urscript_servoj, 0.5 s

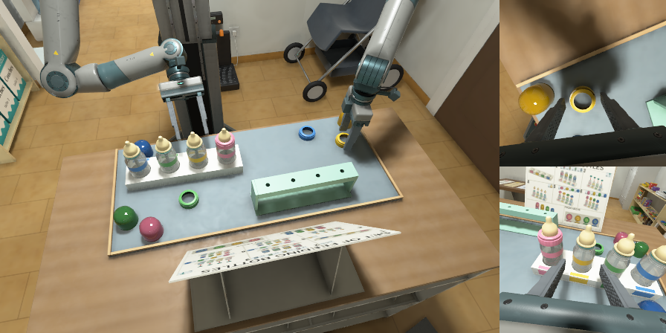R joints 29 20 -93 124 -30 -96 81, 451 18 107, 84 14 -53, 16 -99 0, 74. L joints 80 70 -124 99 77 -48 -64, 457 521 34, 0 0 -100, 99 -15 0, 76. Torso joints 875. Base. Camera 1077 115 764, -59 8 -80, 12 99 1
servoj([0.5098, 0.3450, -1.6247, 2.1638, -0.5236, -1.6691, 1.4060]) # right
rq_move(108) # right
servoj([1.3993, 1.2290, -2.1621, 1.7305, 1.3487, -0.8430, -1.1193]) # left
rq_move(104) # left
set_torso([0.875])
set_base([0.000, 0.000, 0.0000])

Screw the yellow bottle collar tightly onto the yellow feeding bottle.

servoj([0.5093, 0.3453, -1.6254, 2.1617, -0.5248, -1.6672, 1.4075]) # right
servoj([1.3311, 1.2208, -2.1033, 1.7046, 1.3394, -0.8373, -1.1281]) # left
rq_move(183) # left
set_torso([0.876])
set_base([0.000, 0.000, 0.0002])
